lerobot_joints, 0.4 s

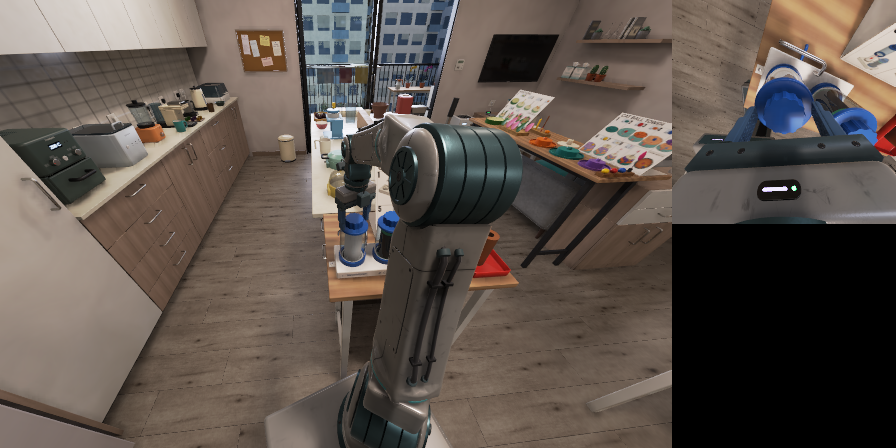R joints 47 12 33 102 -7 68 158, 479 -145 198, 0 -1 -100, 17 -98 0, 78. Torso joints 500. Base. Camera 3 117 622, 72 -30 -63, -39 -92 0
{"j1.pos": 47.1, "j2.pos": 11.9, "j3.pos": 32.7, "j4.pos": 101.7, "j5.pos": -7.2, "j6.pos": 68.4, "j7.pos": 157.7, "grip.pos": 71, "t1.pos": 499.8, "forward.pos": 0.0, "left.pos": 0.0, "turn_left.pos": 0.0}

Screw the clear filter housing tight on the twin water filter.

{"j1.pos": 46.9, "j2.pos": 10.6, "j3.pos": 32.4, "j4.pos": 98.7, "j5.pos": -6.2, "j6.pos": 72.5, "j7.pos": 157.3, "grip.pos": 71, "t1.pos": 499.9, "forward.pos": 0.0, "left.pos": 0.0, "turn_left.pos": 0.0}
